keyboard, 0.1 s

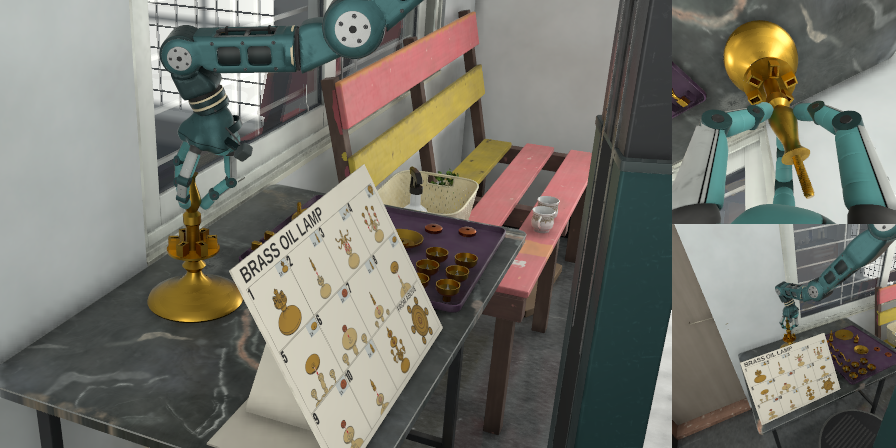R -223 527 1312, -28 96 -5, -93 -29 -21, 27, tips 0 -23 152, 18 10 151, -19 11 152. Base. Camera 718, 1 40 92, 100 -3 0

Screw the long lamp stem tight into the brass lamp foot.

> f1 s1 e13 x15
